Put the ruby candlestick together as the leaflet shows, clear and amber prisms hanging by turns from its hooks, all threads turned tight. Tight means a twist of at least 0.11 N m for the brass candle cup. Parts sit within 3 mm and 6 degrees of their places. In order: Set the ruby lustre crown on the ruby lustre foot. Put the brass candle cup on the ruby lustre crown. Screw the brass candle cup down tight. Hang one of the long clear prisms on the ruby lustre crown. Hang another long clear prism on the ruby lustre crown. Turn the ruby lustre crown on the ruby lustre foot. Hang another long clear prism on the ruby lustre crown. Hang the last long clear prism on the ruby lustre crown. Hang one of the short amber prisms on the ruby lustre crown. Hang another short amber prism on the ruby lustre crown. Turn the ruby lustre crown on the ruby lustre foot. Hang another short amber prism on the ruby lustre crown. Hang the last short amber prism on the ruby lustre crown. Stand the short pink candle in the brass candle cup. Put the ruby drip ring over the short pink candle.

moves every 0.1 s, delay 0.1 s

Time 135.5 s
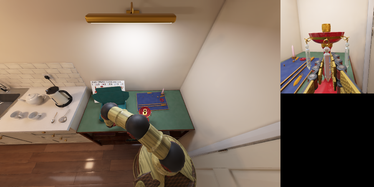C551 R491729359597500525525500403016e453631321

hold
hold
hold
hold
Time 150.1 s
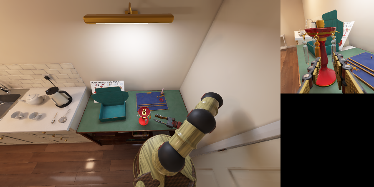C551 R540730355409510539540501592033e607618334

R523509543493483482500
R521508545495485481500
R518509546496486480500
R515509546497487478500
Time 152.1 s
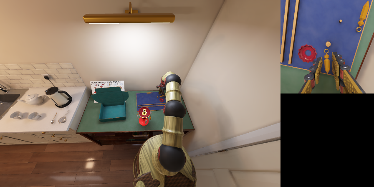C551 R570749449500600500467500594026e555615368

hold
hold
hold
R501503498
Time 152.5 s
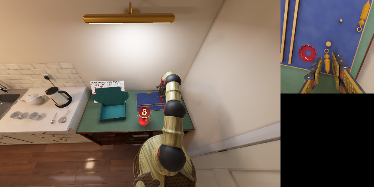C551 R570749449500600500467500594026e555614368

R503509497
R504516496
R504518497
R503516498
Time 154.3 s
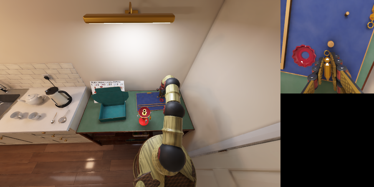C551 R572761449500600500467500594016e557624369

hold
hold
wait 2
R499495499
R498490498500499500500
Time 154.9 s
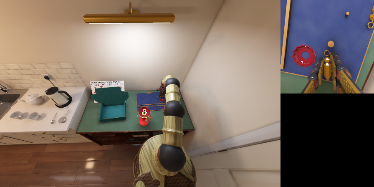C551 R572761449500600500467500594016e557623369

R495482497500497499500
R492475494499493498500
R487468488498487497500
R484463482497482496500
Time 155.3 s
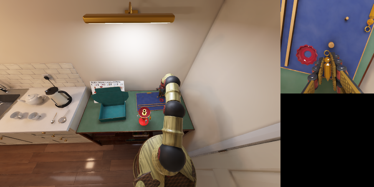C551 R570755447501600500462500592016e555617368

R480460476495476495500
R477460472493472494500
R475462470493471493500
R474462470493472494500
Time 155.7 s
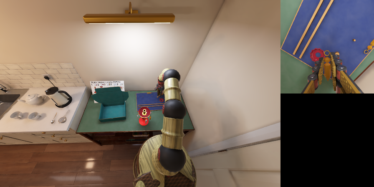C551 R562739438509600496433509574016e547599364

R473463468492472494500
R473464468491472494500
R472466467491473494500
R471468466491474494500
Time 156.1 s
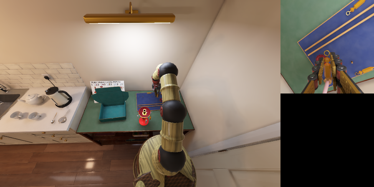C551 R551724426521598493410522539016e536583356

R471469465491475493500
R471469465490475493500
R470471465490475492500
R469473464490476492500
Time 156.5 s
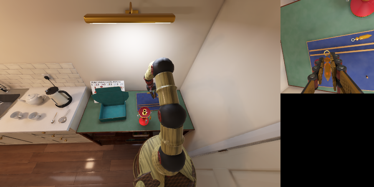C551 R538711412533594491406533499016e525570346

R469474463490476491500
R469475462490476491500
R469477462489476490500
R469478461489477490500
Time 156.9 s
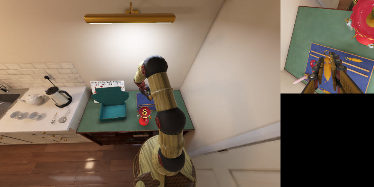C551 R525700397548588494418542461016e514561335

R469481461490477489500
R469483461490476488500
R470485460490476486500
R470487460490475485500
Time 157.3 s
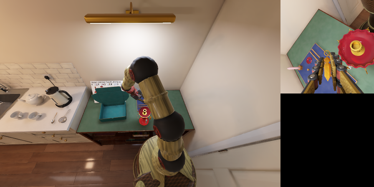C551 R512692380563578502445546430016e501556323

R472491460491475484500
R474494461492476483500
R477498462492476483500
R479502465493477483500
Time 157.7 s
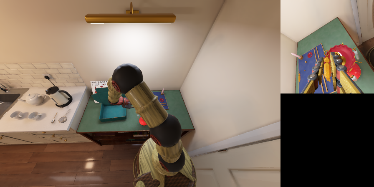C551 R499688364576562519487543411016e487557312

R483507467494477482500
R487511470496478481500
R491514474497478482500
R495518477498479482500
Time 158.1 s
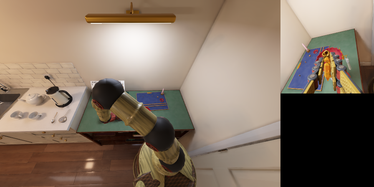C551 R490691350580543542529533410016e470565301

R501523480499479482500
R505527483500479482500
R510531487502480482500e459560480
R514535491503481483500e462567482
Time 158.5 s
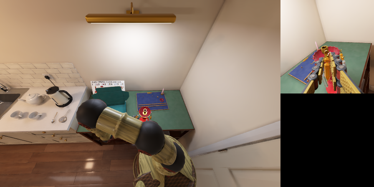C551 R489701342572522566563518425016e454583291

R516534495503482485500
R516530496502485487500
R513522498501489491500
R510514499501493495500
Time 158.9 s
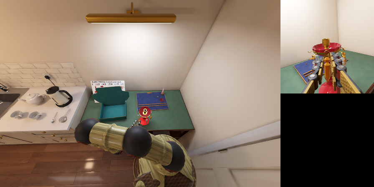C551 R495715339557505582582505442016e442611285

R506506500
R502501500
R501499499500500500500
hold
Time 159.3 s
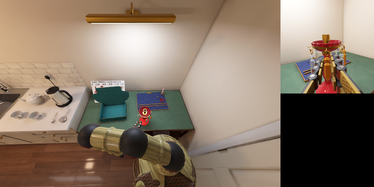C551 R497720339550500586586500450016e440620283

hold
R503498503
R505498507
R506498510
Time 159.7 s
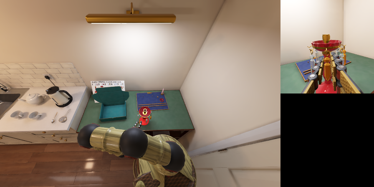C551 R497720340550500587587500450016e440620284

R506498511
R506499509
R505501507
R504502504
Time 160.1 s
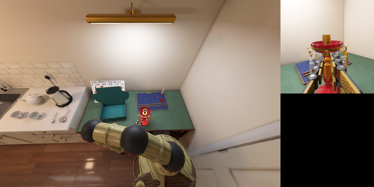C551 R499720344550500586586500450016e442620290

R504502503
R503502501
R502501500
hold
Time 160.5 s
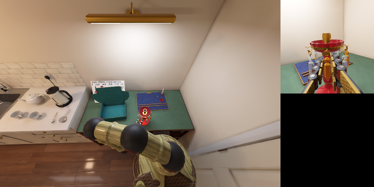C551 R500722346550500586586500450016e442622292

hold
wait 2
R503499500
R504499501
hold
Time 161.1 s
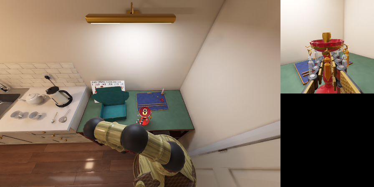C551 R500722346550500587587500450016e442622293

hold
R501499499500500500518
hold
hold
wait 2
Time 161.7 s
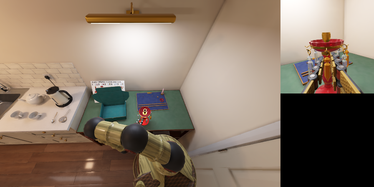C551 R501722346550500587587500450016e442622293

hold
hold
hold
hold
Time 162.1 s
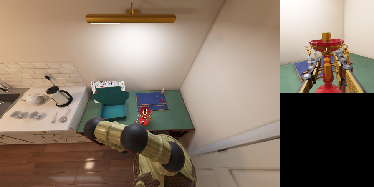C551 R501722346550500587587500450034e442622293

hold
R500499496
R498498492500500500505
R494498488499501500500
R491497486497503500512
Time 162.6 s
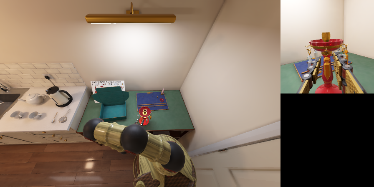C551 R500722345550500587587500450034e442622291

R490496487494507500500
R490494490490510500514
R490492495486514501500
R491491499483517501514
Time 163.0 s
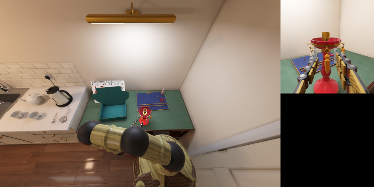C551 R496721340557507582582495443049e441614286

R492490501481517502500
R493489502481516504516
R494489502481516506500
R495489502480515507517
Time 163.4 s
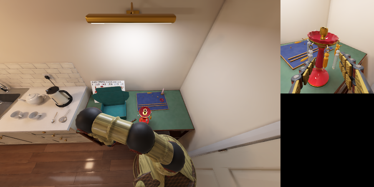C551 R492717339574528561567479429067e448594294

R496488504480513508500
R497488505480512510518
R499488505481511513500
R501488506482510514524
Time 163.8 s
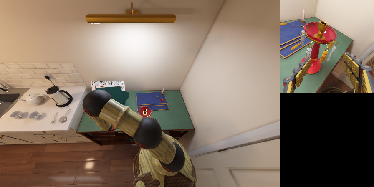C551 R489713341579552533555464425087e460577304

R503487508483509516500
R505487509484507518526
R508486511487505520500
R511486513489504521516
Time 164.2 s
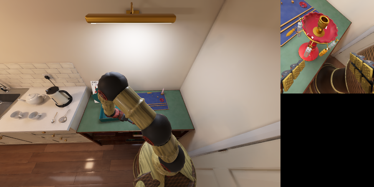C551 R490708344566575508556459428117e478561311

R515486516491503522500
R520486518494502523500
R526486521497500524500
R530485524500498524500
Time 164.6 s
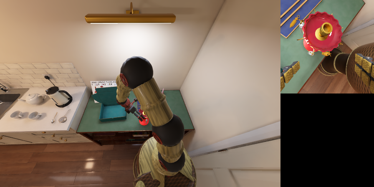C551 R495703350538592494565469430132e500549313

R531487523503497521500
R529490521504497517500
R522493515504497512500
R514495511503498507500
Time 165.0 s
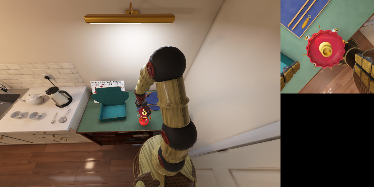C551 R507699360507600497573493432132e520541311

R506497504
hold
hold
hold
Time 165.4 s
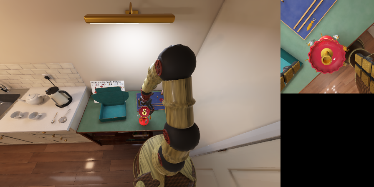C551 R511698363500600500575500434132e524540310

hold
R502499499500500501500
R501502499
R501507499
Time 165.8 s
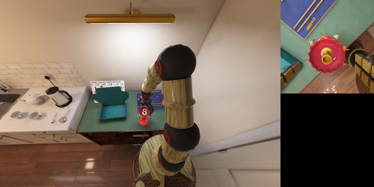C551 R511698363500600500575500434132e525540310

R500514499
R500521499
R500522499
R500519499
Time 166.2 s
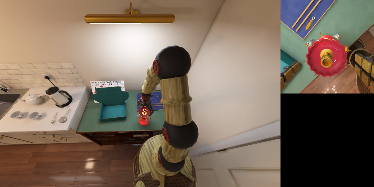C551 R510702363500600500575500434132e523543316

R501514499
R501508499
R501504499
hold
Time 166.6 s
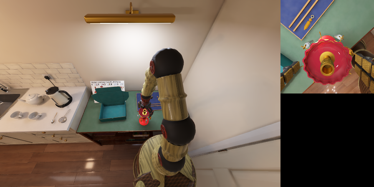C551 R510711363500600500575500434132e522547320

hold
R501498499501500500473
hold
hold
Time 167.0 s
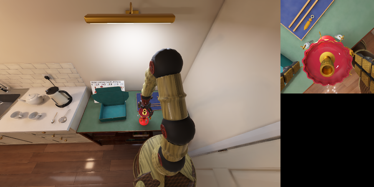C551 R510711363500600500575500434132e522548321

hold
hold
hold
hold
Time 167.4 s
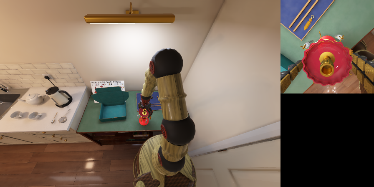C551 R510711363500600501575500434115e522547321

hold
hold
hold
hold
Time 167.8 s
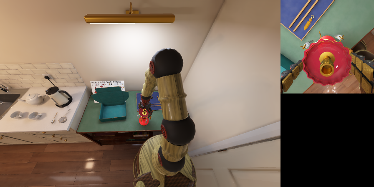C551 R510711363500600500575500434114e522547321

hold
R501498499500503500500
R501498499500506500500
R501497499500512500500
R501497500500516500500
R501497500500521500500
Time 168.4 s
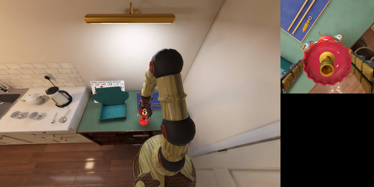C551 R510711363500600500567500426114e522547320

R501497499500525500500
R501497499500530500500
R501497499500534500500
R501497499500538500500
